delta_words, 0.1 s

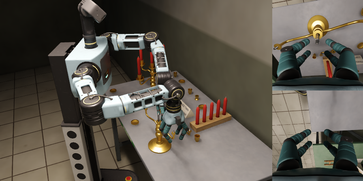R 105 755 922, 0 100 1, 95 0 31, 32, tips 19 -24 131, 19 24 131, -19 25 131, -19 -24 131. L 87 866 1231, -3 100 -2, -22 2 97, 40, tips 19 28 131, 19 -28 131, -19 -28 130, -19 27 130. Base. Camera 1828, -3 50 87, 100 7 0

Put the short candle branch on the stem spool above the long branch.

R right 0 close 1i500501500m500500500r500500500 L right 49 up 9 away 4 cw 14t500501500i500500500m500500500r500500500 B500500500
